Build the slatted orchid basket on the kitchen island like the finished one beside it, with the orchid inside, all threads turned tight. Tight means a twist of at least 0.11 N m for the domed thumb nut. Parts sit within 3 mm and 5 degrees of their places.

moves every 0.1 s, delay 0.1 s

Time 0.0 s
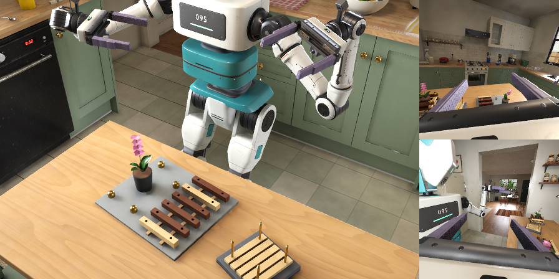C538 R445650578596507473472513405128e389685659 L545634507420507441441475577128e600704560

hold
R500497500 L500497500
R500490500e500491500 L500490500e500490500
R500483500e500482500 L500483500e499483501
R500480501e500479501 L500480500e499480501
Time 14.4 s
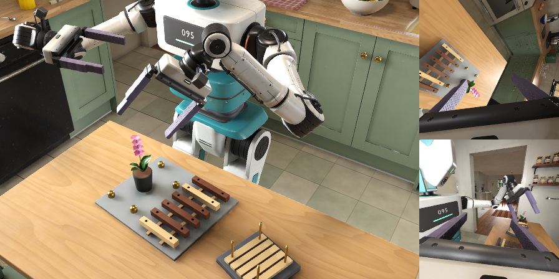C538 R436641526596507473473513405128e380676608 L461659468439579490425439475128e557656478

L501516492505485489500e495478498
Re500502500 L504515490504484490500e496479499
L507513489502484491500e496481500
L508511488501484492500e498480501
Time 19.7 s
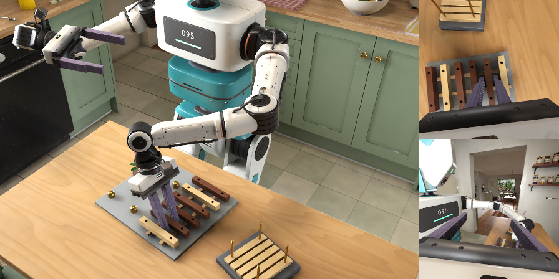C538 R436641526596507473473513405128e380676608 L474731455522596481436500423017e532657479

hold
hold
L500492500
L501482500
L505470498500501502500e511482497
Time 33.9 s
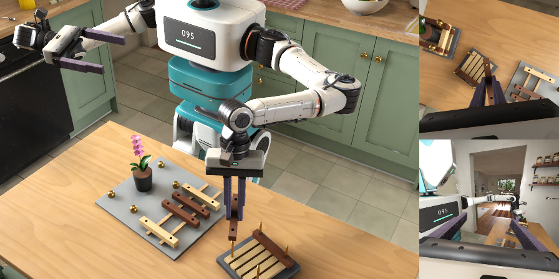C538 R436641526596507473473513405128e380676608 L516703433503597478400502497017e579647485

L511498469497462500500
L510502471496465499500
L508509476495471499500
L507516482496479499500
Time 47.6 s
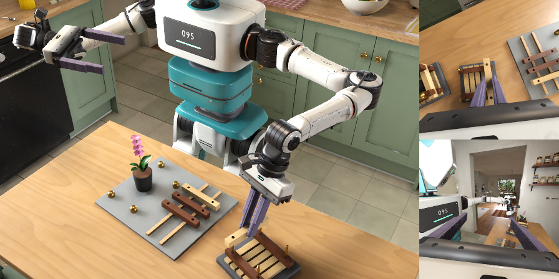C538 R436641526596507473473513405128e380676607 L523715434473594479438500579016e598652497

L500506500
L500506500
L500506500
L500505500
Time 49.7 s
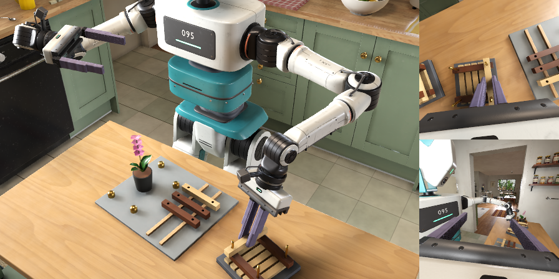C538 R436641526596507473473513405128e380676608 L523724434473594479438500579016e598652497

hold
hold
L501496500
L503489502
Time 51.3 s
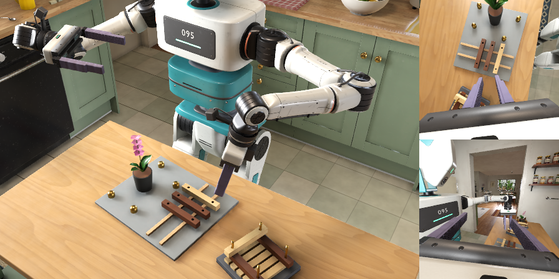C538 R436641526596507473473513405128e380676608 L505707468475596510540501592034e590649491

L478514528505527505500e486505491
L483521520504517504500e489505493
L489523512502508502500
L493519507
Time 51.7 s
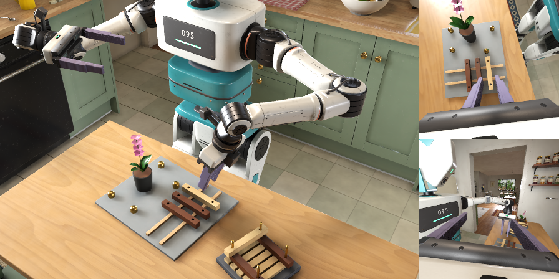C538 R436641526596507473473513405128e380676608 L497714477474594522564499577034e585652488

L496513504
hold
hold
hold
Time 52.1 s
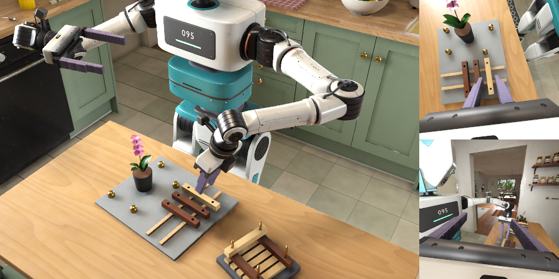C538 R436641526596507473473513405128e380676608 L496718478474594522564500577034e585653487

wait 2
L499505501
L498510502
L496516503
L495519503
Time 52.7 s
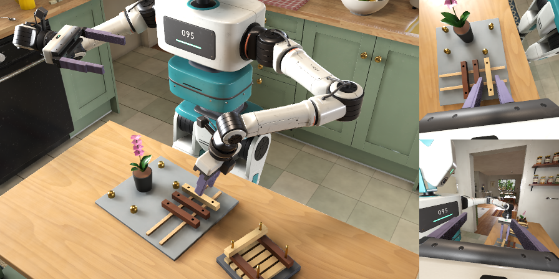C538 R436641526596507473473513405128e380676608 L495722479474594522564500577034e584654487

L495520504
L495517504500500501500
L497514503
L498510502
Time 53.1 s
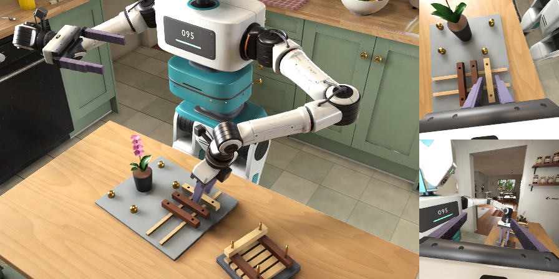C538 R436641526596507473473513405128e380676608 L493729480474594522564500577034e583656486

hold
L499501501
L500500500
L500500500500500500465
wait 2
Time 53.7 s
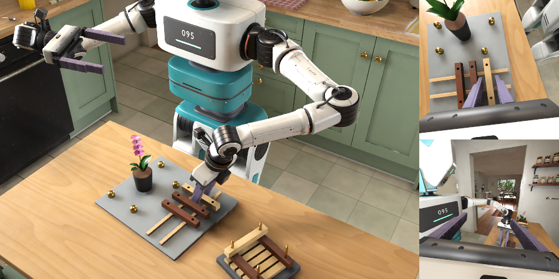C538 R436641526596507473473513405128e380676608 L493731480474594522564500577034e582657486

hold
hold
hold
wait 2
L500491500
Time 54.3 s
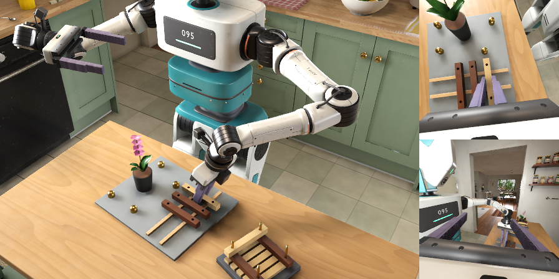C538 R436641526596507473473513405128e380676608 L493731480474594522564500577016e582657486

L501481498499499500500
L505469492496496498500
L510462484493491496500
L520466468488481494500
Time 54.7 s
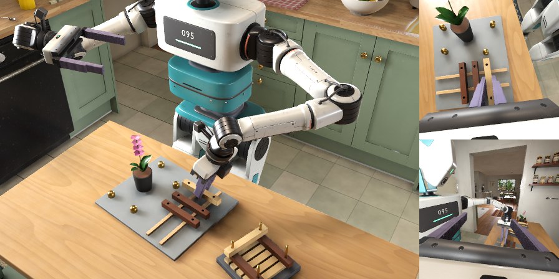C538 R436641526596507473473513405128e380676608 L494721478474595517561502579016e584653487

L530475454484471493500
L536481447486467494500
L538484445489467497500
L537486445493468500500e512495510
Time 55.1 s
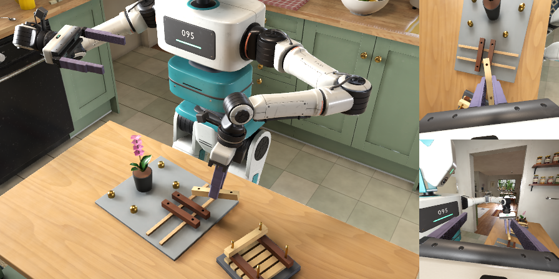C538 R436641526596507473473513405128e380676608 L508710458482598489524516596016e591650492

L537487447496468503500
L536488448500468506500
L535490449503469508500
L533492451505471511500
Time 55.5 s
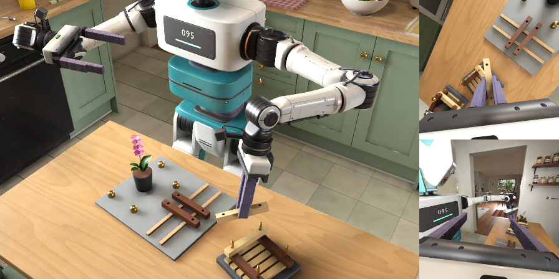C538 R436641526596507473473513405128e380676608 L524704435485596478475518595016e595649494

L530497455505474514500
L524507464504480513500
L516516475503486509500
L507519488502493505500
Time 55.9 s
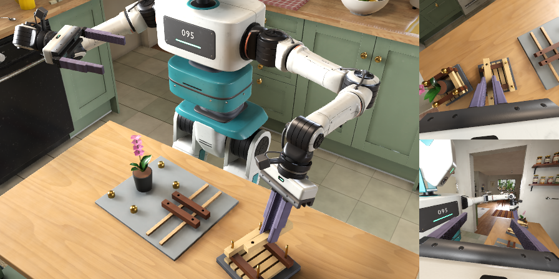C538 R436641526596507473473513405128e380676608 L536705418474594479442502581016e595650494

L502516496
L501509500
hold
hold
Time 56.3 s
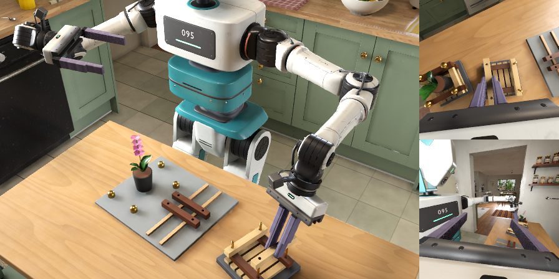C538 R436641526596507473473513405128e380676608 L537711416472594479439500579016e595651494

L499500500
hold
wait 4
L500501500
L500502500500499500500
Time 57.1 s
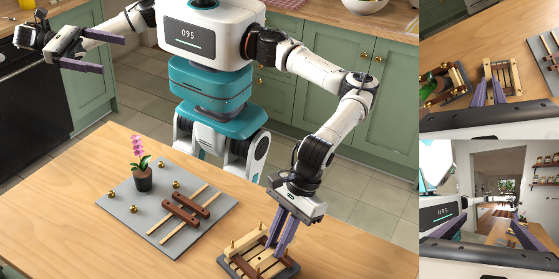C538 R436641526596507473473513405128e380676608 L537711416473594479439500579016e595651494

L500503500
L500503500
L500503500
L500504500
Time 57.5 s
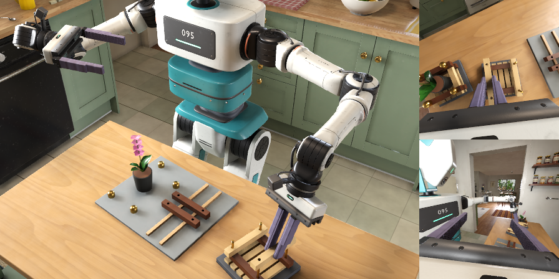C538 R436641526596507473473513405128e380676608 L537712416473594479438500579016e595651494

L500505500
L500506500
L500506501
L500505501
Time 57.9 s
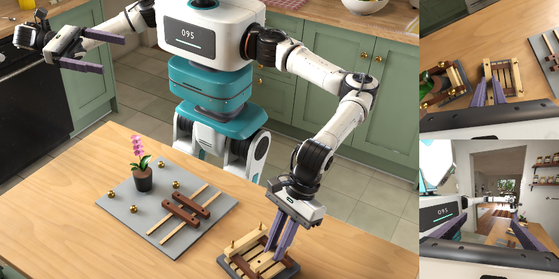C538 R436641526596507473473513405128e380676608 L537714416473594479438500579016e595652494

L500505500
L500506500
L500506500
L500506500
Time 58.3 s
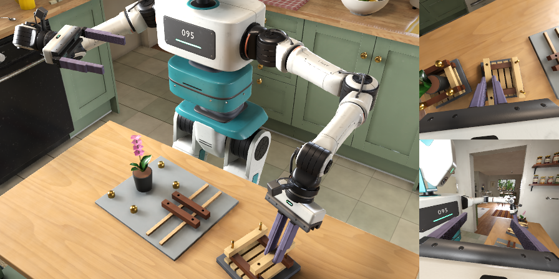C538 R436641526596507473473513405128e380676608 L537717416473594479438500579016e595652494

L500505500
L500505500
L500506500
L500506500
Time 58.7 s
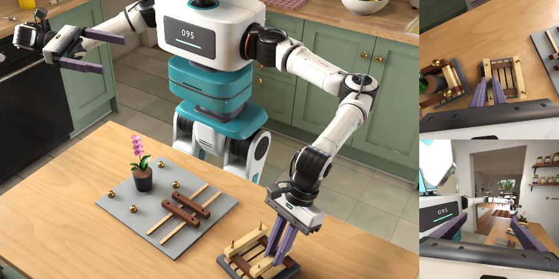C538 R436641526596507473473513405128e380676608 L537719416473594479438500579016e595653494

L500506500
L500505500
L500505500
L500505500
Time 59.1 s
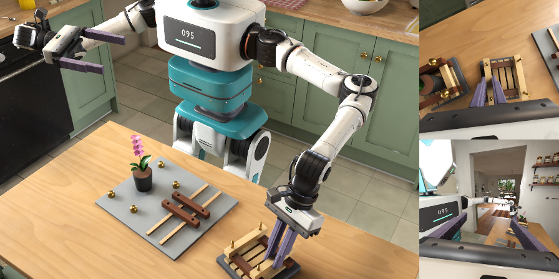C538 R436641526596507473473513405128e380676608 L537722416473594479438500579016e595653494

L500506500
L500506500
L500504500
hold
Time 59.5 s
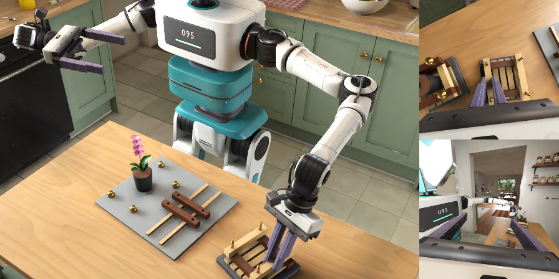C538 R436641526596507473473513405128e380676608 L537724416473594479438500579017e595654494

hold
L500502500500500500515
hold
hold
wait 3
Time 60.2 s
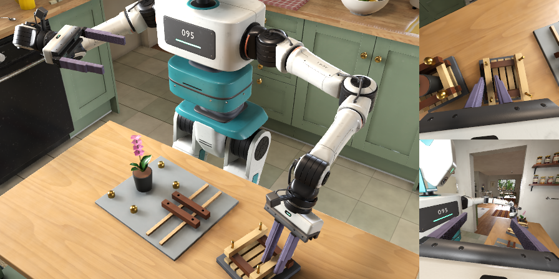C538 R436641526596507473473513405128e380676608 L537725416473594479438500579031e595654494

L501497501
L503490502
L505479504
L507466509500501499500
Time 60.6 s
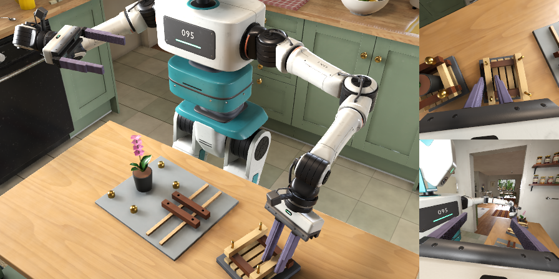C538 R436641526596507473473513405128e380676608 L538722417473594479438500579031e596653495

L504460516499506496503
L488465526496516490500
L472476535494526486500
Re500501500 L460487540494532486500e490494491
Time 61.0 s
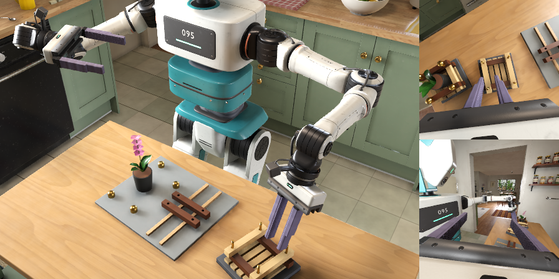C538 R436641526596507473473513405128e380676608 L536706425479595478452509587031e598651497

L455495542496534488500
L453499543499535491500
L452503545502536494500
L452504546506536498500
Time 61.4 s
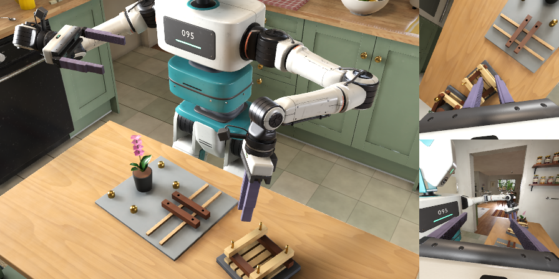C538 R436641526596507473473513405128e380676607 L516704444484597483504518598034e590649491

L453505545510536501500
L457508543513534504500e473500486
L463513538514529505500
L473520528511519504500
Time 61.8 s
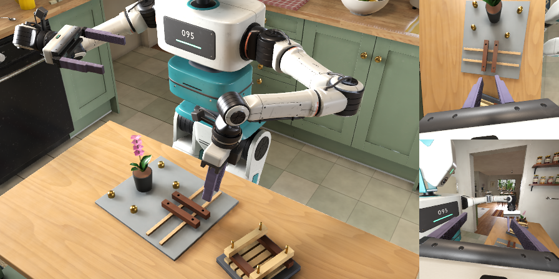C538 R436641526596507473473513405128e380676608 L499707461480598503548507587034e582649486

L482525518507510503500
L490522509504504502500
L495516504501501501500
L499508501
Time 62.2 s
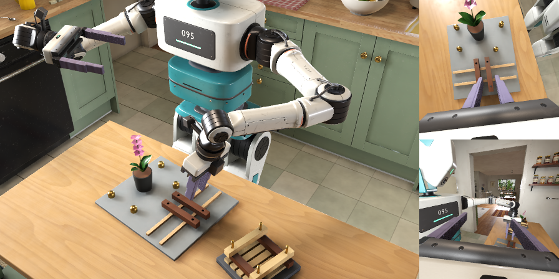C538 R436641526596507473473513405128e380676607 L489716470478596519564500577034e575653483

hold
hold
hold
hold
L499504501
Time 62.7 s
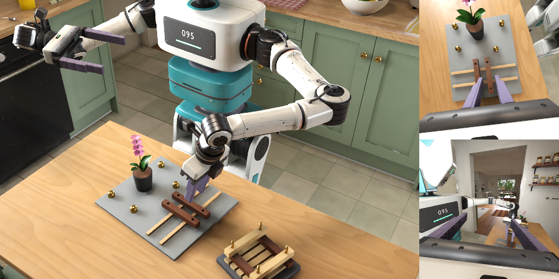C538 R436641526596507473473513405128e380676608 L489718470478596519564500577034e575653483

L497510502
L496516503
L495520503
L496521504
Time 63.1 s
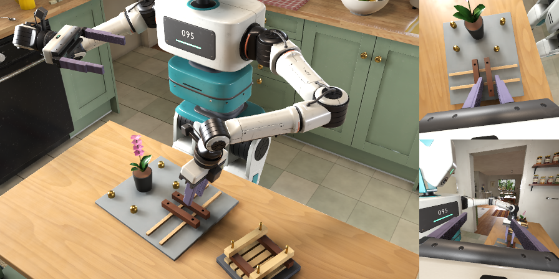C538 R436641526596507473473513405128e380676608 L488724471478596519564500577034e574655482

L496518504
L497514503
L497510502
hold
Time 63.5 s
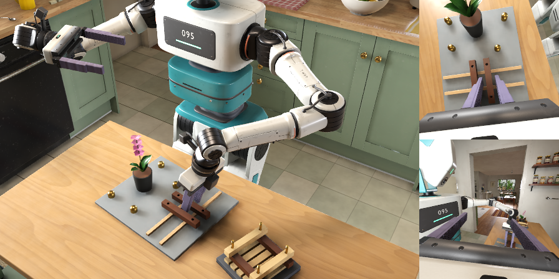C538 R436641526596507473473513405128e380676608 L486730472478596519564500577034e573658482

L500502500
L500500500
L500500500500500500465
hold
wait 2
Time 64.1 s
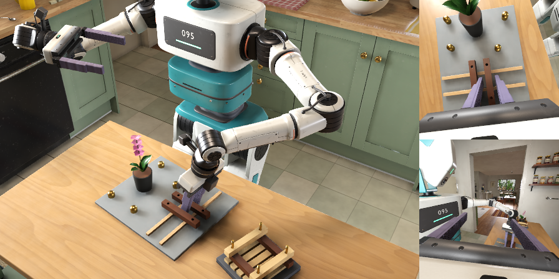C538 R436641526596507473473513405128e380676608 L486731472478596519564500577034e573658482

hold
hold
hold
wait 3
L500491500
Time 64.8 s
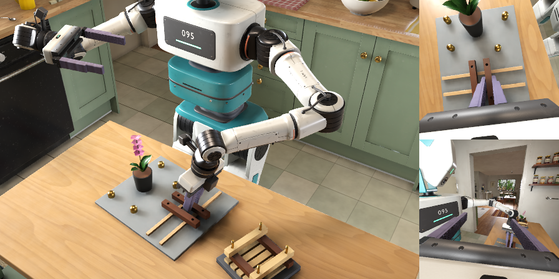C538 R436641526596507473473513405128e380676607 L486731472478596519564500577016e573658482

L501481499500499500500
L505470496499493498500
L510464492498484495500e506482501
L515470487496474493500
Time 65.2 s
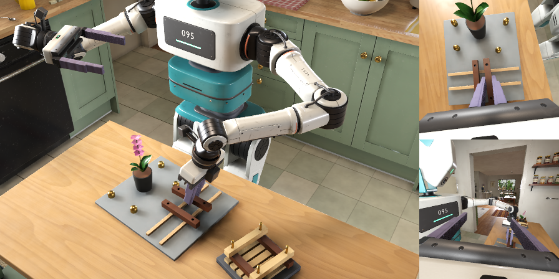C538 R436641526596507473473513405128e380676607 L488719470479597514554500584016e575653483

L520480483496466492500
L523487481496462493500
L523489480496461494500
L524491481496461496500
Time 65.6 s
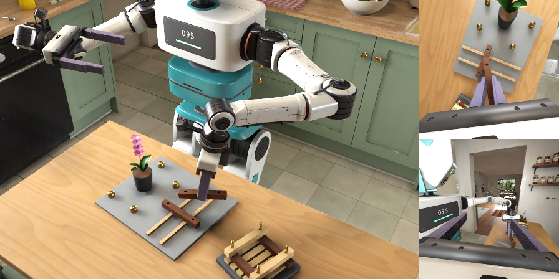C538 R436641526596507473473513405128e380676607 L497713464484599500511501599016e578650484

L524492481497461497500
L524492481498460499500
L525492481498460500500
L525493481498461501500
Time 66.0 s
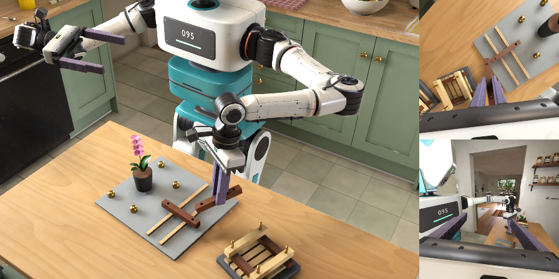C538 R436641526596507473473513405128e380676607 L508709454492599488447506584016e585649487

L525493481498461501500e508497505
L525493482498461501500e506495504
L525493482498461501500
L525494482498460502500
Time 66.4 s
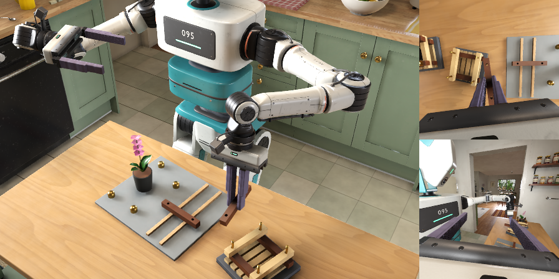C538 R436641526596507473473513405128e380676608 L518706447498598483412506547016e588648489

L525494482497460502500
L525495481496461502500
L525496482496461501500
L525498482495462500500
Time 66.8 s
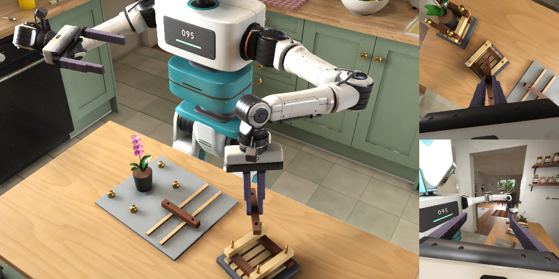C538 R436641526596507473473513405128e380676608 L531703439507598479402504482016e590648490

L524501484494465500500
L520509487494472500500
L515516490495479500500
L508518494497488500500
